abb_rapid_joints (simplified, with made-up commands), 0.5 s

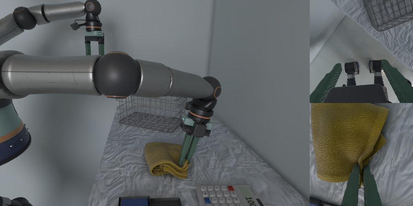R joints 100 66 -115 61 -70 89 -54, 424 -511 27, -17 16 -97, 69 -68 -23, 8. L joints 125 0 -106 56 128 -97 54, 474 -5 271, 0 0 -100, 0 -100 0, 80. Torso joints 232. Camera -75 -805 361, 74 62 -26, 65 -76 3
T_ROB_R: MoveAbsJ [100.2,65.9,-115.1,60.8,-70.4,89.1,-53.6], v10, fine, tool0;
T_ROB_R: g_MoveTo 7.6;
T_ROB_L: MoveAbsJ [125.0,-0.2,-106.4,56.1,127.7,-97.3,53.6], v10, fine, tool0;
T_ROB_L: g_MoveTo 80.0;
Set_torso [232.2];

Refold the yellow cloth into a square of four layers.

T_ROB_R: MoveAbsJ [99.2,58.4,-113.5,43.4,-69.4,95.0,-62.3], v150, fine, tool0;
T_ROB_R: g_MoveTo 6.2;
T_ROB_L: MoveAbsJ [125.0,-0.3,-106.4,56.0,127.7,-97.3,53.6], v10, fine, tool0;
